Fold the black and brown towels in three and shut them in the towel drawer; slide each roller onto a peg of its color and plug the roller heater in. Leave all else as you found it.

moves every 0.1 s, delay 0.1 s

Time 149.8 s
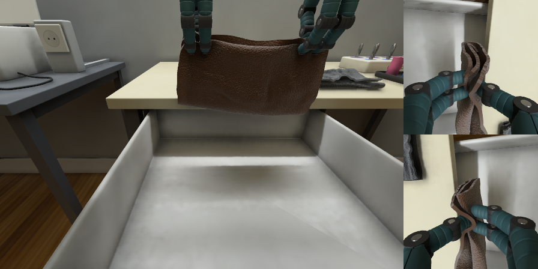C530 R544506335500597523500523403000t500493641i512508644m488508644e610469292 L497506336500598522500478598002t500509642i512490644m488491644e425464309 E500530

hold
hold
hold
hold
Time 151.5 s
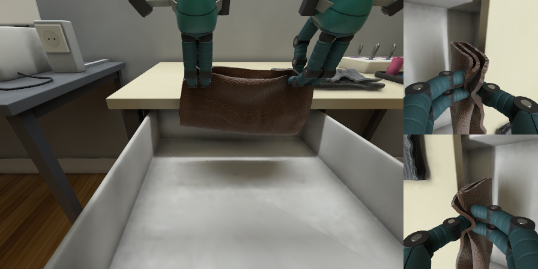C530 R544521337500587549500549413000t500492641i512508644m488507644e616478286 L497521337500587549500451587001t500510642i512491644m488491643e423473308 E500530

R500519505509500500500i500473484 L500519505509500500500
R500520506509500500500t500532477 L500519506509500500500
R500520506509500500500 L500520506509500500500
R500520505509500500500i500473484 L500520505509500500500e502511499
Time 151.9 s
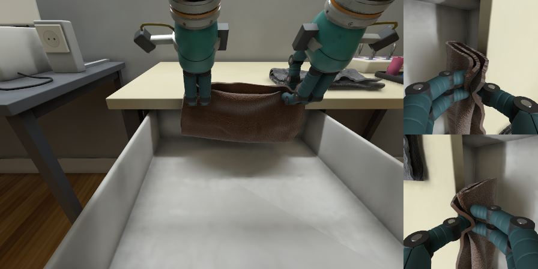C530 R544529340500580560501560420000t500492641i512508644m488507644e616484284 L497530340500579561500439579001t500510642i512491643m488492643e424479307 E500530

R499520503507500500500 L500520504506500500500e502510499
R500519502 L500519503503500500500i500527485e502511498
R500519501 L500520501e501511498
R500520499 L500520499
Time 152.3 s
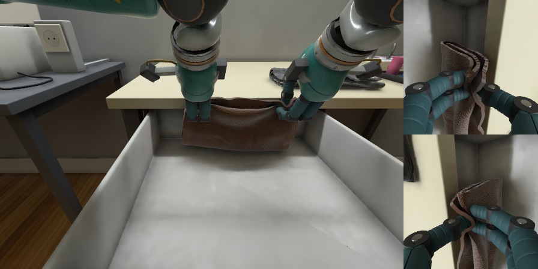C530 R544537342500575567501567425000t500493641i512508644m488507644e616490282 L497538342500574567500433574001t500510642i512491643m488492643e424484306 E500530

R500520496 L500519495
R500518493 L500518493
R501517491501500500500 L500518491
R501517490 L500516491
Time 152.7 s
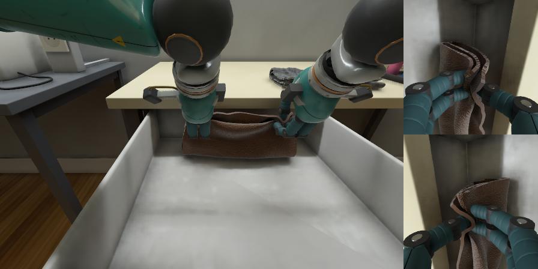C530 R544546340500575567501567425000t500493641i512508644m488507644e616494280 L497547340500574567500433574001t500510642i512491643m488492643e425489305 E500530

R500513491 L500513491
R499509493 L500510493
R500505497
R500502499
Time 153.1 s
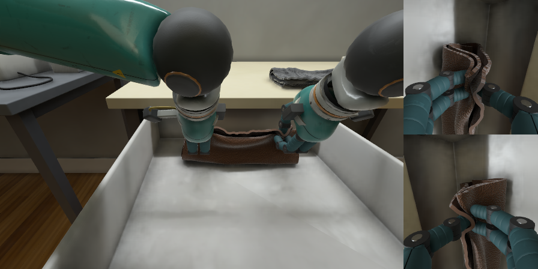C530 R544551336500574567501567426000t500493641i512508644m488507644e616497278 L497552336500574567501433574001t500510642i512491643m488492643e425492304 E500530

L500500500
hold
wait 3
R500501498 L500502498
R500503495499500500500 L500504495
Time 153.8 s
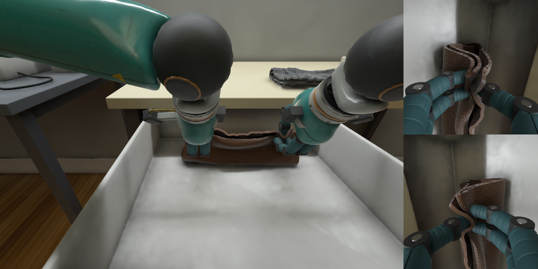C530 R544551336500574567501567426000t500493641i512508644m488507644e616497278 L497552336500574567501433574001t500510642i512491643m488492643e426492304 E500530

R500506492 L500505492499500500500
R500507491499500501500 L500506491
R500507490 L500507490499499499500
R500507490499500500500 L500507489
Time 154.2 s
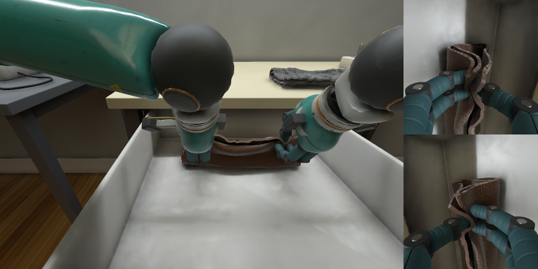C530 R544554332499575566500566425000t500493641i512508644m488507644e617499277 L497555332500575566500434575001t500510642i512491643m488492643e426495303 E500530

R500507489 L500507489499500500500e502503499
R500507489499500500500 L500507489
R500507489498500500500 L501507489499500500500
R500507489 L500508489498500500500
